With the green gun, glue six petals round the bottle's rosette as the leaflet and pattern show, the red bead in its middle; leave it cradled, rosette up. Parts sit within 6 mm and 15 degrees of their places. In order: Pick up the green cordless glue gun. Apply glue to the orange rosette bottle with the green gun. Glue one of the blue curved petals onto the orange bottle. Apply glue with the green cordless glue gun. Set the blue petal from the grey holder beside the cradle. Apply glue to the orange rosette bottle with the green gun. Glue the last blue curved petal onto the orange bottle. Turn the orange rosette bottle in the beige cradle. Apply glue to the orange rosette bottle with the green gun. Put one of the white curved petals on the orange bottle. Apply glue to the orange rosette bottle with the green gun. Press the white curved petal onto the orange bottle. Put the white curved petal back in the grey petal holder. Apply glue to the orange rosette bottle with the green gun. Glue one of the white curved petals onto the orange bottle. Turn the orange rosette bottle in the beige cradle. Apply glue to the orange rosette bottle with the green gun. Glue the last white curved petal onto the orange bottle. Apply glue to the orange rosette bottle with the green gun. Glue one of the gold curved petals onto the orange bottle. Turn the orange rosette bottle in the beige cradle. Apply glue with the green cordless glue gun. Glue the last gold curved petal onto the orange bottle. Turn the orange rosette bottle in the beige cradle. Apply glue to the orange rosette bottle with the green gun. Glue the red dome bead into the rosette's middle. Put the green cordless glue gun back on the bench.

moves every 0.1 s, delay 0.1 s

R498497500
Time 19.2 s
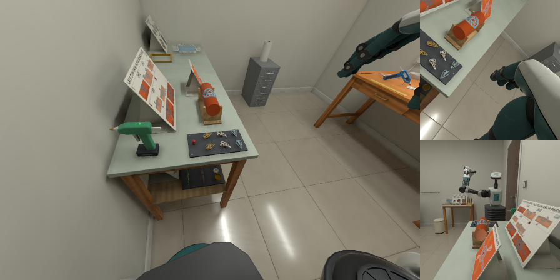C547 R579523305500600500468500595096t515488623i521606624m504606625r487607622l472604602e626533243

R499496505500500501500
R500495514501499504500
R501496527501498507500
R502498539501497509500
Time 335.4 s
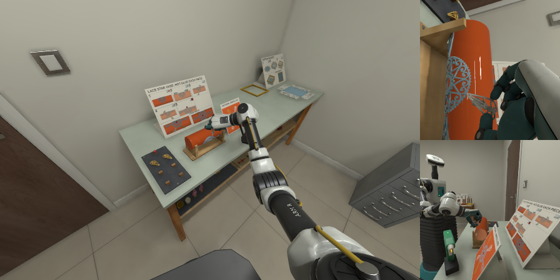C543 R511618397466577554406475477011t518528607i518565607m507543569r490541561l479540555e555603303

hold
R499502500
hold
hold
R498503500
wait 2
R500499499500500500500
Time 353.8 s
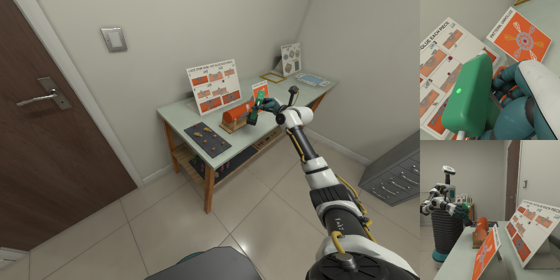C545 R569590405420535548553505585051t515508625i521574625m504574625r487571622l472590609e596597282

R500515497e508517500
R500510498e509515501
R500502497501500500500e508509501
R499495498e504503501
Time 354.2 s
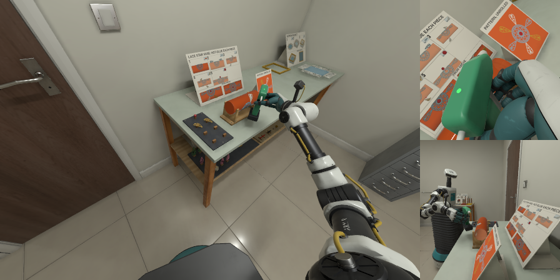C547 R571587400420535548553505585051t515508625i521574625m504574625r487571622l472590609e601593277

hold
hold
hold
hold
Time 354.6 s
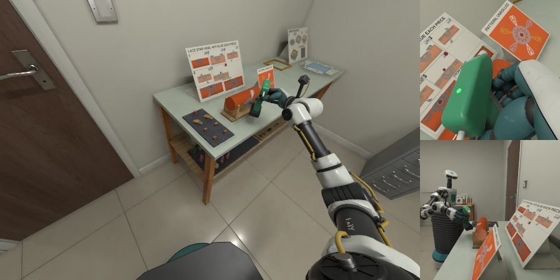C548 R571583398420534549553504585051t515508625i521574625m504574625r487571622l472590609e603592276

R496498497497499501500
R491496494494497501500
R483494490489494502500
R476494487484492503500
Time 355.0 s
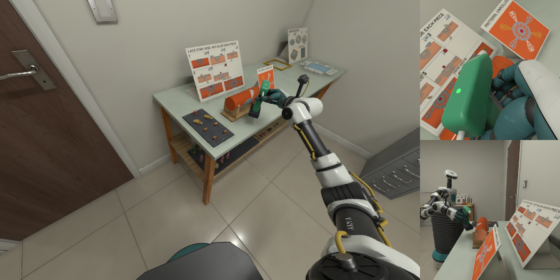C548 R570583398419535546552508585051t515508625i521573625m504574625r487571622l472590609e602591276

R471493485480490504500
R469493483479489505500
R470493482480488505500
R473496482481489505500
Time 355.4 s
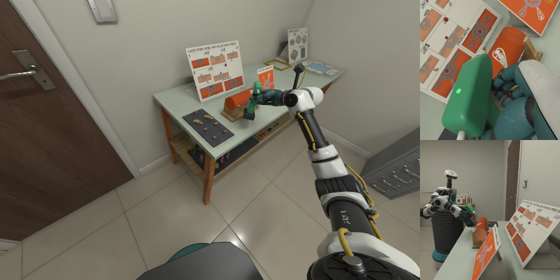C548 R559582392412539526540532586051t515508625i521573625m504574625r487571622l472590609e598590282

R480501486485491503500
R486506490490494502500
R492508494495497501500
R498507497
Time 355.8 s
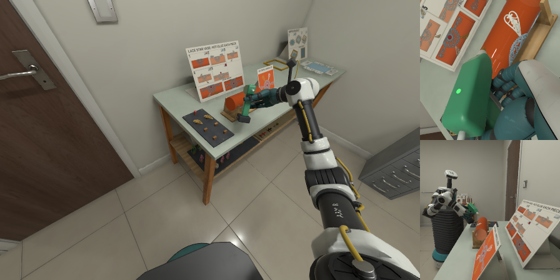C548 R550583386408537507527551582050t515508625i521573625m504574625r487571622l472590609e593590288

R500503498
hold
hold
hold
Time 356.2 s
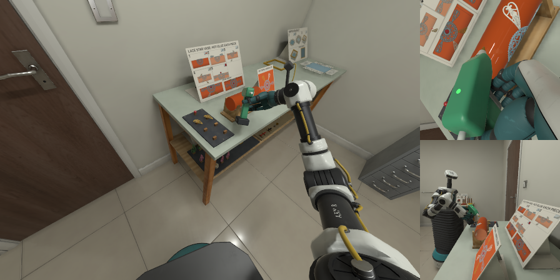C548 R550585385407537506526552581050t515508625i521573625m504574625r487571622l472590609e592590288

R499499499
R499502499
R498505499499499500500
R498507499
R498506499
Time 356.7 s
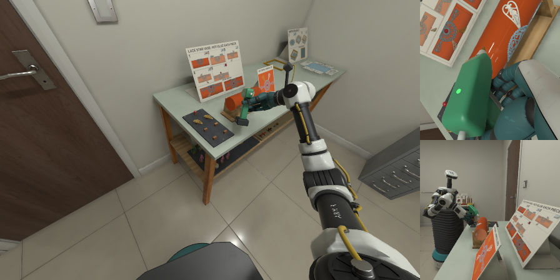C548 R550587386407537505526553581050t515508625i521573625m504574625r487571622l472590609e592591288

R498504499
hold
hold
hold
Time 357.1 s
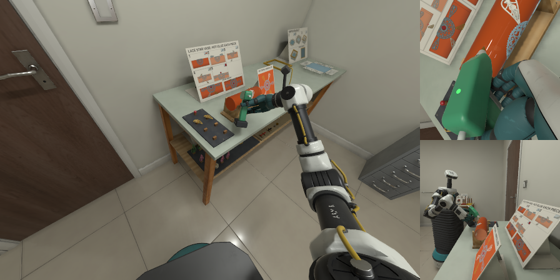C548 R549589386407537505525553581050t515508625i521573625m504574625r487571622l472590609e591592287

Rt501505499i500496499r501499500
Rt502509499i500494499m500497499r501498500
R501498498t502512499i500492499m500496499
R503498497t502512499r500497499
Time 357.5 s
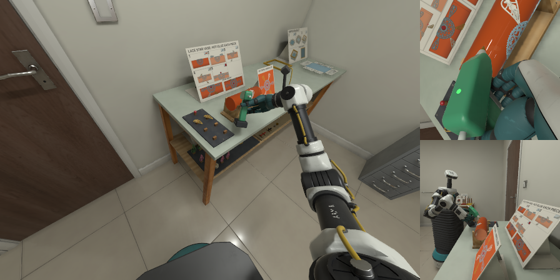C548 R549589386407537505525553581049t515510624i521573625m504574625r488571622l472590609e591592287

R504499497500501500500t502513499i499490498m500493499r500497499
R504499497t502513499m500493499
R503499497i500490498m500493499
R503499497501500500500t502513499
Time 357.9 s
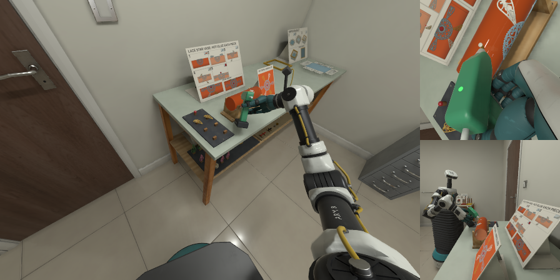C548 R551590385407537506526553581043t515512624i520570625m504571625r488570621l472590609e593592286

R503499497
R504500497500500500500
R503499498
R503500498
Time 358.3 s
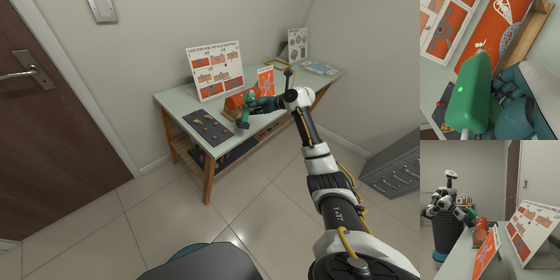C548 R552590385407537506526552581043t515512624i521570625m504570626r488570621l472590609e595591285

R503500498
R504501497
R504501497
R503500498
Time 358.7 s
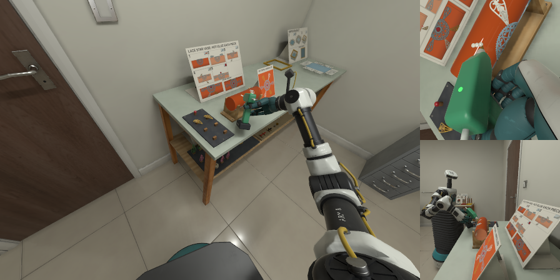C548 R553592385407537506526553581043t515512624i521570625m504570626r488570621l472590609e596591284

R502500498t503514499r500498500
R502500498
R503501498
hold
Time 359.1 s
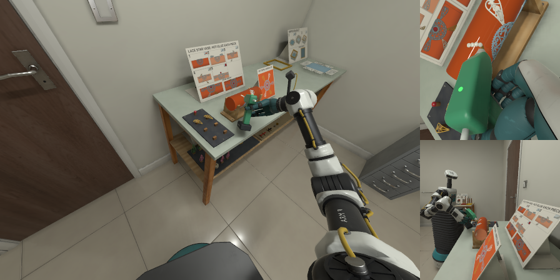C548 R555593384407537506526553581043t515512624i521570625m504570626r487569621l472590609e597591283

R501499498
hold
hold
hold
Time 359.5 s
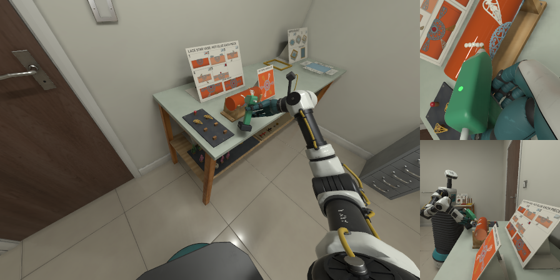C548 R555593384407537506526553581043t515512625i521570625m504570626r487569621l472590609e598590283

Rt501507499i500496499m500497499r500499500
R500496498t499500500i500499500m500499500r500499500
R501493496t500498500i500502500m500502500r500502500l500502499
R503489495501501500500t501498500i500503500m500503500r500503500l500501500
R509487499502504498500l500499500
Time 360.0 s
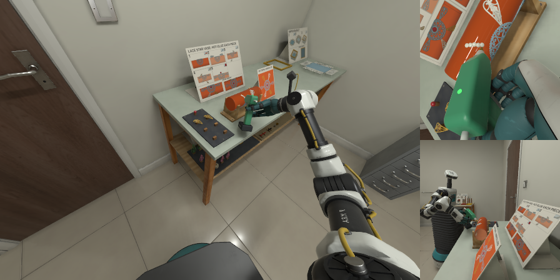C548 R556592384407537506526552581050t514508624i521573626m504573626r487571622l472590609e598590282

R516488506504507497500l500497500
R526493519507513495500m500498499l499495500
R534498529509517494500i500498499l499494500
R539501536511520493500t501504500i500498500l500496500
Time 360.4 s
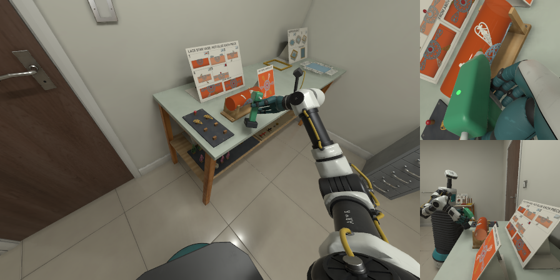C548 R564590389411541520539545580052t514508624i521575625m504575626r487573622l472586609e601588281

R542502538512522492500t501506500l501486500
R543503538512523492500
R543502537512523492500
R543502536513523491500m500497499
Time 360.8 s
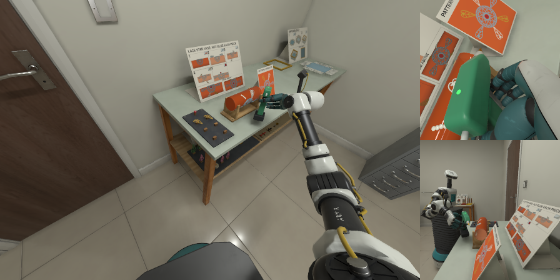C548 R582592405426544551565528571050t514509624i521575626m504575626r487573622l472572609e594591285

R542503535513522491500
R538505530512520491500
R531508524509517492500
R520511515506512495500t500503500m500498500
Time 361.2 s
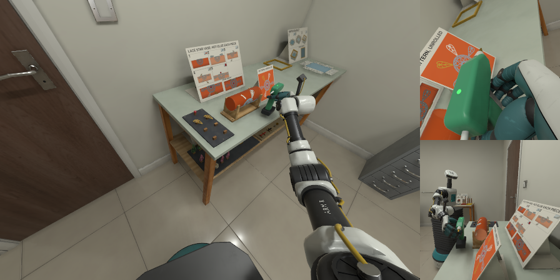C548 R599594419448541575584509553050t515510624i521575626m504575626r487573622l473571609e584593292

R510512508504507497500
R504509502t500502500
R501505499t500502500i500499500m500499500
R500504498500501500500t499501500r500501500
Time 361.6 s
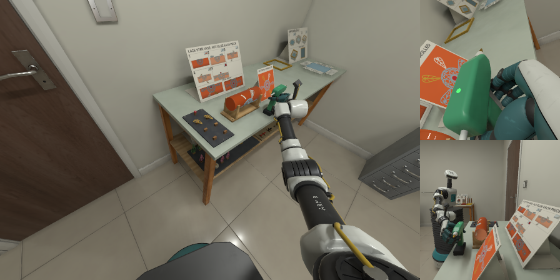C548 R604599423456539581588503547051t515508624i521575626m504575626r487573622l473571609e578592296

Rt499500500i500501500m500502500l500501500
Rt499497500i500503500m500504500r500504500l500504500
Rt499495500i500506500m500506500r500506500l500506500
Rt500488500i500516500m500515500r500516500l500521499
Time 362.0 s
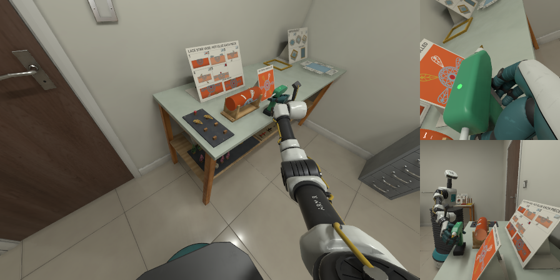C548 R604600423457540581589504546055t515507624i521577626m504578626r487576622l472573609e578592296

Rt500494500m500513499r500515500
Rt501499500i500509499
hold
hold
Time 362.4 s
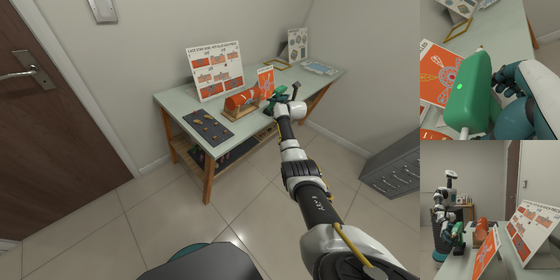C548 R604600423457540581589503546076t515501624i521591625m503592625r487591622l472593608e578592296

Rt500501500
R500497497
R500497496
R502496493
R505495489
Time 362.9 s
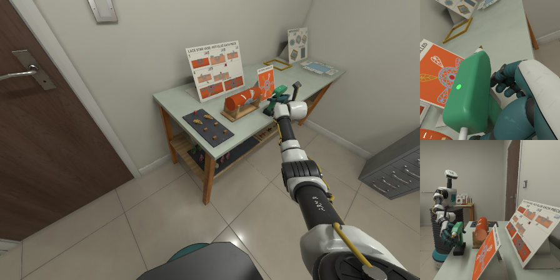C548 R604600423457540581589503546075t515502624i521592625m503592625r487592622l472593608e578592296

R509491483
R510488478
R509485479
R506486484
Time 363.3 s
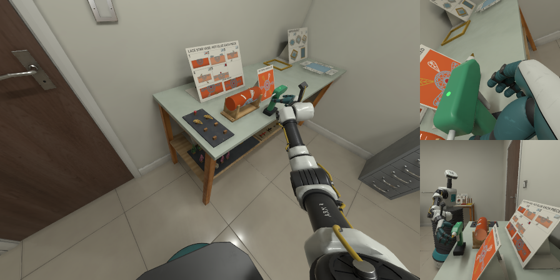C548 R608597416457540581589503546075t515502624i521592625m503592625r487592622l472593608e585595290

R503491491
hold
R499497498
hold
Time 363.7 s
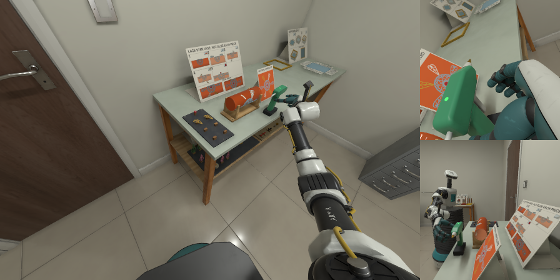C548 R609595414457540581589504546075t515502624i521592625m503592625r487592622l472593608e590595286

hold
Rm501499500
Rt500497500i498504500m500488499r500493499l500499500
Rt500492500i496509500m501468484r501474492l502481503
Rt500488499i495512499m502456462r502455470l506455491
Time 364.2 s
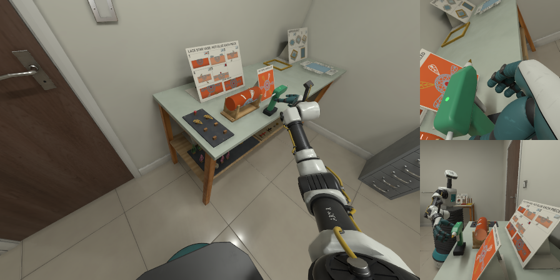C548 R609595414457540581589503546074t515501624i521592625m504589625r487590621l472592608e590595286

Rt500489499i496509499m502466457r503458451l507448465
Ri498505499m502485471r502477456l504468452
hold
Rm500499494r500500493l499503485
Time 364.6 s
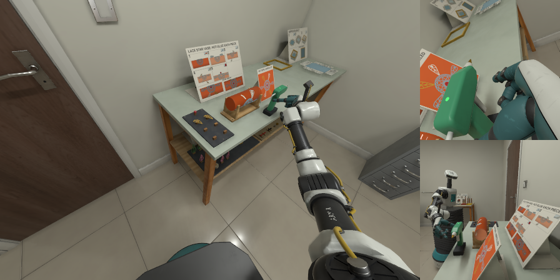C548 R609595414457540581589504546071t515488623i516605624m506544581r490540575l479537577e590595286

Rm500500495r500500498l500502496
R497493497500500498500t500515501i499489501r500500498l500500497
R493485496500499495500t500517500i499488502l501500498
R484471492500497490500t500515497i500485498
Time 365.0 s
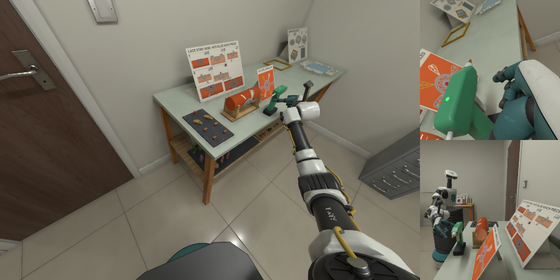C548 R609594413457540581589503546067t515491624i515603624m506543575r490540567l478539561e590595286

R472458488499495484500t500510491i500487490
R458457486497494480500t501511484i501487484
R445467486493494478500t501510486i501490485
R435484489489494480500t500510491i501491492
